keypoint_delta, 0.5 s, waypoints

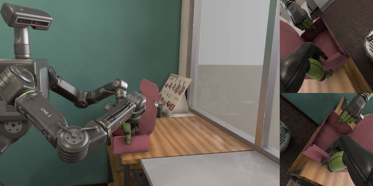R -48 385 984, 1 100 -1, -22 1 98, 6, tips 15 32 124, 15 61 126, 6 43 74, -9 40 66, -21 39 60. L -99 385 1210, 0 100 1, -22 -1 98, 18, tips 15 -23 125, 15 -70 126, 6 -44 74, -10 -40 66, -21 -39 59. Base. Camera 444, 0 17 98, 100 -2 0

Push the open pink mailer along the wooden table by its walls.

R500500500499501505501501494t501503500i501493500m500500500r500500500l500500500 L500503500502501489497501510t500493500i500506500m500501500r500500500l500500500 B500500500
